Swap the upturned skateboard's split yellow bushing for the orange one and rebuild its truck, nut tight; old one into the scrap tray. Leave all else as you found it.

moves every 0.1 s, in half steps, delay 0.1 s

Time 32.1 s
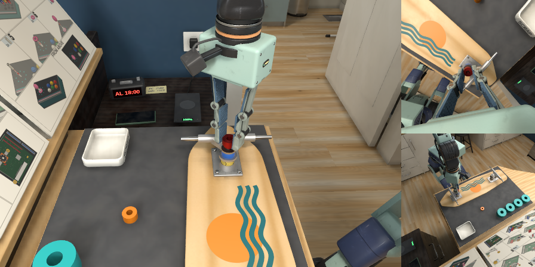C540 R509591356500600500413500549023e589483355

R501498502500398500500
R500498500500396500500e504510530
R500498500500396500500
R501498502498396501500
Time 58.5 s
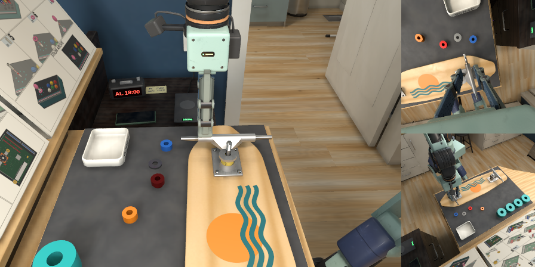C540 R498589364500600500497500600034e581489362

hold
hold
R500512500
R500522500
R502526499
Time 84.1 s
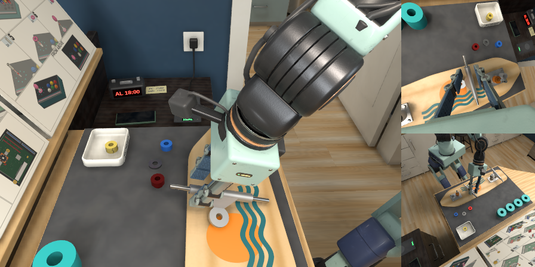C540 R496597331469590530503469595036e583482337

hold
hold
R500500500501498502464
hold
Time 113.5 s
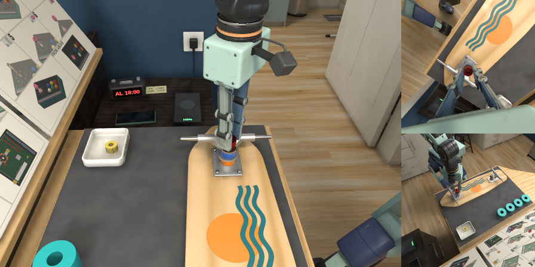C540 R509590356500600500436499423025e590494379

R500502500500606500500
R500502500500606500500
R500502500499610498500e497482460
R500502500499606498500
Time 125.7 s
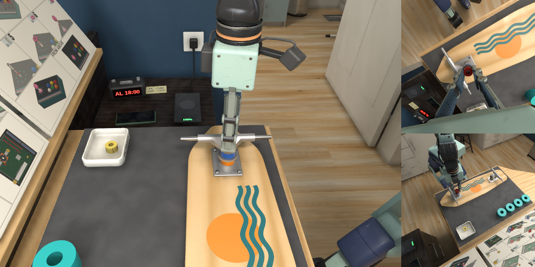C540 R509591356500600500480500402024e584481331

R499498498500504500500e498500489
R500500500500492500500e497500490
R502502499500452500500
R503502501500414500500
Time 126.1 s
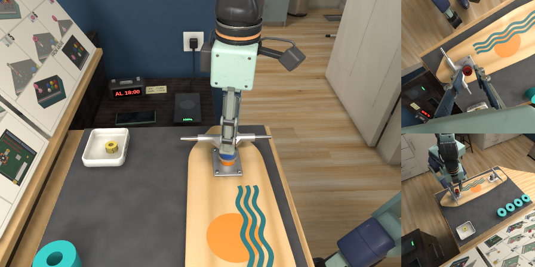C540 R509591356500600500486500401036e583481330

R501500502500398500500
R500500500500396500500
R500498500500394500500
R500498500500394500500
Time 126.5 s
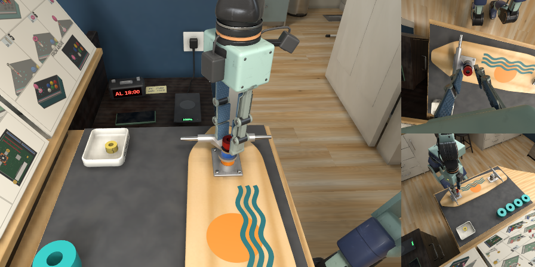C540 R509591356500600500558500418036e584481332

R500500500500394500500
R500502500500394500500
R500500500500396500500
R500500500500396500500
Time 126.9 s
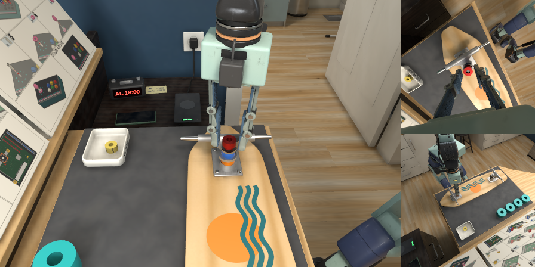C540 R509591356500600500600500495035e585481335

R501500502500394500500
R501500502500394500500
R500500500500394500500
R500500500500396500500
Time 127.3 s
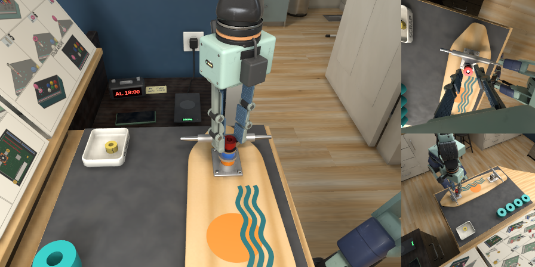C540 R509591356500600500573500569036e585481337

R500500500500396500500
R500500500500394500500
R500500500500396500500e504502519
R500500500500398500500
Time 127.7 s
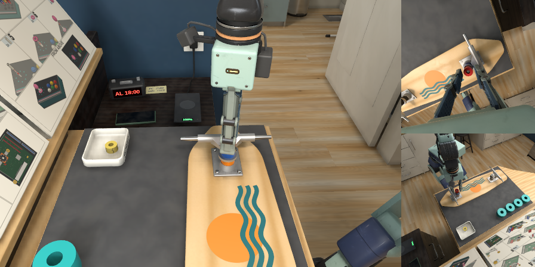C540 R509591356500600500501500600036e586481340

R500500500500396500500
R499500498500394500500
R500500500500394500500
R501500502500396500500
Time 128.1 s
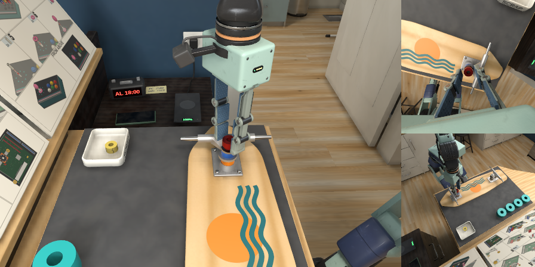C540 R509591356500600500430500571035e587481343

R500500500500394500500
R500500500500396500500
R500500500501396502500
R500500500499392503500
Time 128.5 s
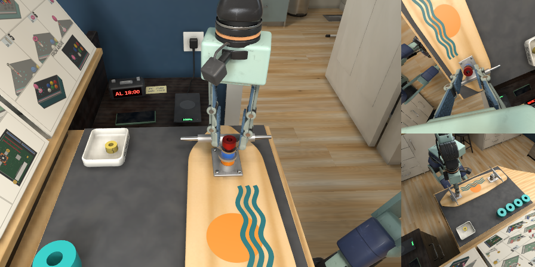C540 R509591356500600500400500498036e587482346

R500500500500396500500
R500500500500396500500
R500500500500396500500e503504524
R500500500500396500500
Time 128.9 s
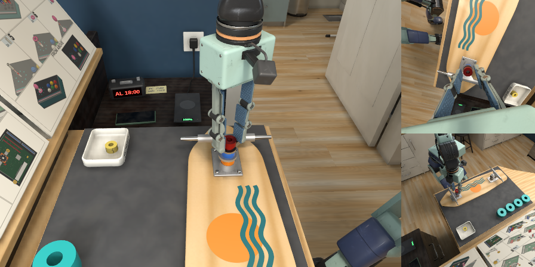C540 R510591356500600500432500427036e588482350

R498500501500410500500
R499500498500424500500
R500500500500436500483e504506526
R501500502500462500500
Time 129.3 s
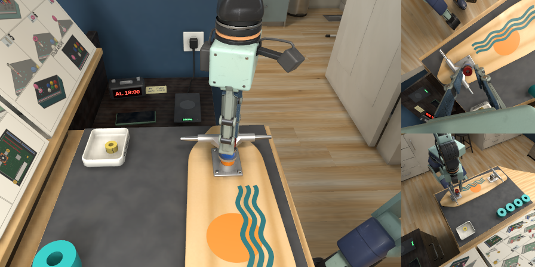C540 R509591356500600500480500402036e588483353

Re506504518
R501500497500498500500
R500500500
hold
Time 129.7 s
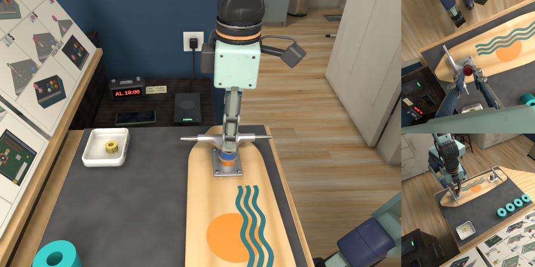C540 R509591356500600500491500400023e589484356

R500500500500500500494
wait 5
R500502500
hold
hold
R500502500500544500500
R500502500500590500500
R500502500500604500500
R500502500500604500500
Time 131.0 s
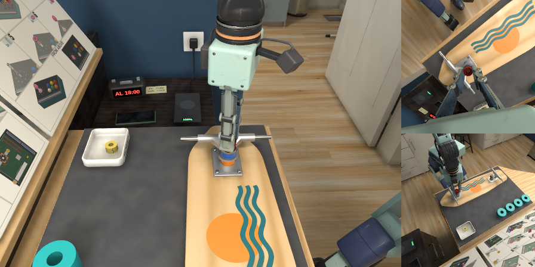C540 R509591356500600500451500413023e588483353

R500502500500606500500
R499502498500604500500
R499502498500604500500
R499502498500604500500
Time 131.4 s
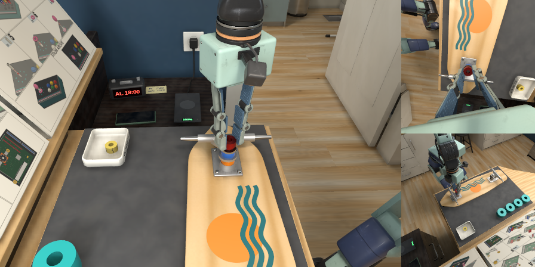C540 R509591356500600500403500475023e588482348

R499502498500604500500
R499502498500606500500
R499502498498604501500
R499502498498604501500
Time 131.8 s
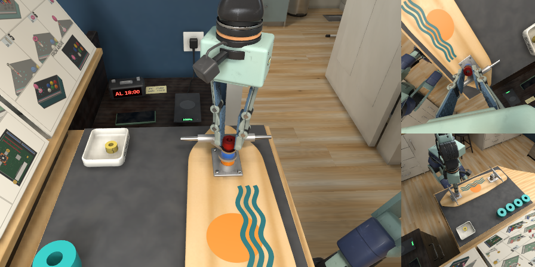C540 R509591356500600500410500543023e587482346

R499502498500604500500
R499502498499604498500
R499502498499606498500e497500495
R499502498500606500500
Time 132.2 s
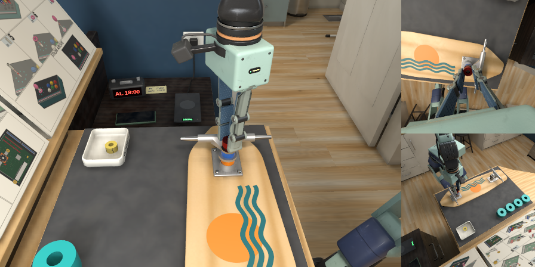C540 R510591356500600500477500597023e586481342

R499502498498606501500
R499502498498604501500
R499502498498604501500
R499502498500604500500
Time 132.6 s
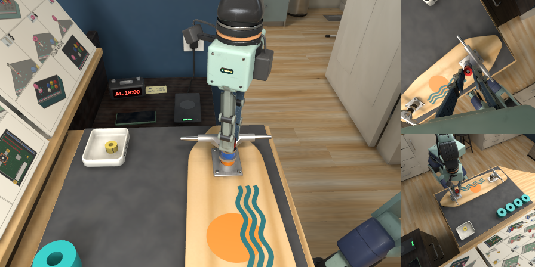C540 R510591356500600500554500584023e586481340

R499502498500606500500
R500502500498604501500
R500502500498606501500
R500502500500604500500
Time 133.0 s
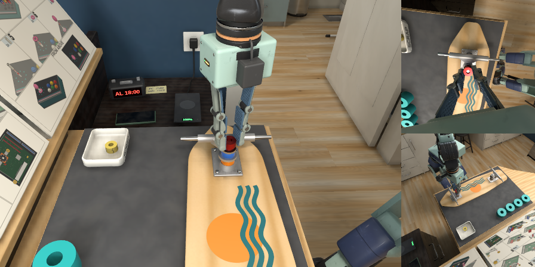C540 R509591356500600500596500530023e585481337

R500502500500604500500
R500502500500606500500
R500502500500604500500
R500502500500604500500e497500495
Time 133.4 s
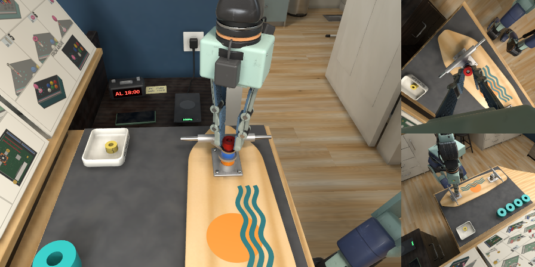C540 R509591356500600500582500443023e584481334

R500502500500604500500
R500502500498606501500
R500502500498606501500
R500502500499598498500
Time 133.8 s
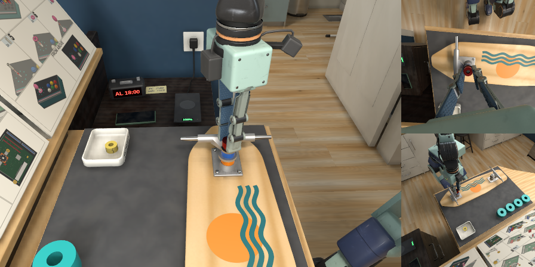C540 R509591356499600500517500401023e584481332

R499502498499562498500
R499502498500524500512
R499502498500506500500
R500502500500496500500e498502492
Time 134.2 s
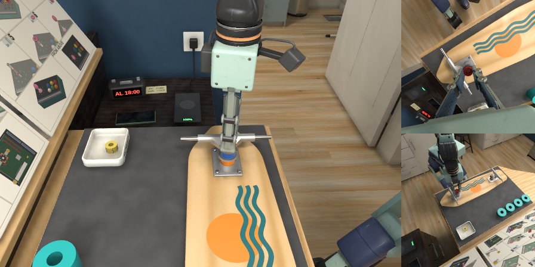C540 R509592356500600500479500402026e583481331

R501500502500458500500
R500500500500418500500
R500498500500400500500
R500500500500396500500
